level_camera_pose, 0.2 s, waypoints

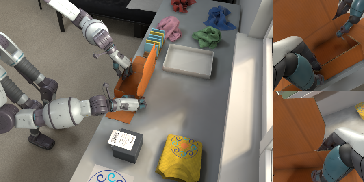R 2 1062 878, 32 56 76, 92 0 -39, 33, tips 21 33 153, 30 87 155, 6 87 154. L -77 1055 1037, 0 100 -1, -94 1 33, 0, tips 21 -45 152, 29 -62 154, 6 -64 152. Base. Camera 1830, 0 75 66, 100 0 0
R501766469532556576592500461033t500500500i500500500m500500500 L481764509500600499406501533000t500500500i500500500m500500500 B500500500

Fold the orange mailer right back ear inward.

R501765464528556578594501466030i500497500m500498500 L481765509500600499406500533000t502482494i500515494m500502500
